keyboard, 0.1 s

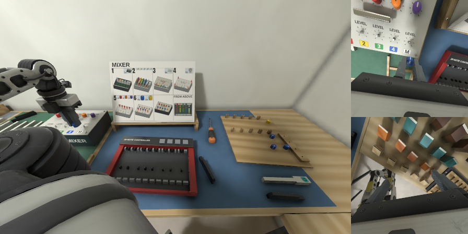R 474 208 -155, 0 100 0, 77 0 -64, 110. L -418 311 370, 1 100 -1, 100 -1 -2, 18. Base. Head 40 37. Camera 455, 0 60 80, 100 0 0

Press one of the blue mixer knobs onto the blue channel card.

L> a13 w8 x18
